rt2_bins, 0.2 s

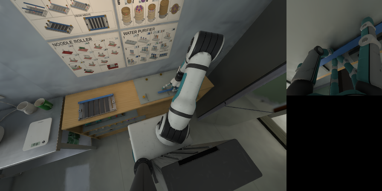R 451 -293 823, 0 3 -100, -100 0 0, 16, tips 0 -17 146, 100 -32 140, 8 14 146, -8 13 146, -100 -33 139. Base. Camera 6 165 1631, 49 -15 -86, -30 -96 0

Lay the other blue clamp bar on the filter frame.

0 128 128 129 128 128 128 253 128 128 128 126 129 129 129 127 128 128 128 128 131 129 130 128 128 128
